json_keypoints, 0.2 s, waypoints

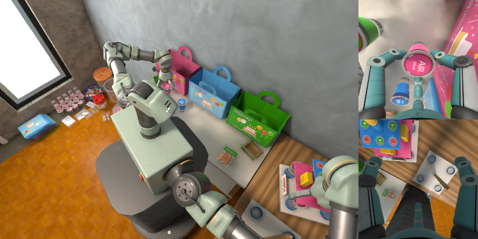R 369 -471 376, 24 -18 -95, -95 -26 -19, 142, tips 0 -82 147, 71 41 147, -71 41 147. L 356 481 89, 0 0 -100, 57 82 0, 53, tips 0 35 146, 29 -17 146, -30 -17 146. Base. Camera -82 -332 1033, 31 47 -82, 83 -56 0
{"right": {"points": [339.7, -449.2, 490.4, 445.6, -449.6, 391.6, 292.4, -492.3, 360.5], "thumb": [0.0, -81.8, 146.7], "index": [70.7, 40.8, 146.7], "middle": [-70.7, 40.8, 146.7]}, "left": {"points": [356.8, 480.7, 209.0, 377.3, 510.4, 88.9, 335.5, 450.9, 89.1], "thumb": [0.0, 34.8, 146.1], "index": [29.4, -16.8, 146.1], "middle": [-29.8, -17.2, 146.0]}, "base": [0.0, 0.0, 0.000]}

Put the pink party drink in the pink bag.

{"right": {"points": [339.5, -449.2, 490.5, 445.4, -449.6, 391.8, 292.2, -492.2, 360.6]}, "left": {"points": [353.3, 481.4, 263.6, 369.4, 504.9, 143.5, 336.6, 457.8, 143.7], "thumb": [0.0, 30.3, 145.4], "index": [22.8, -13.0, 144.5], "middle": [-23.4, -13.4, 144.4]}, "base": [-0.1, 0.0, 0.000]}
